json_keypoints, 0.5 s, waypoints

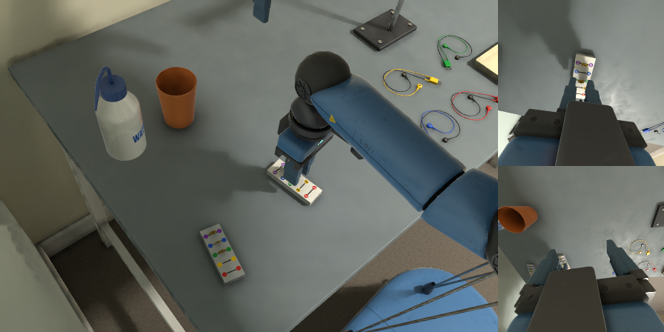R 657 45 223, 0 0 -100, 0 -100 0, 94. L 466 172 40, 0 0 -100, 9 -100 0, 20. Camera 228 581 707, 37 -43 -82, -69 -72 7
{"right": {"points": [657.3, 45.2, 343.2, 657.2, 102.2, 223.2, 657.2, -11.8, 223.2]}, "left": {"points": [466.6, 171.5, 160.4, 468.0, 151.8, 40.3, 464.5, 192.0, 40.4]}}

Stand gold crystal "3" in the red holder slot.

{"left": {"points": [466.9, 171.7, 144.7, 468.3, 151.9, 24.7, 464.8, 192.2, 24.8]}}
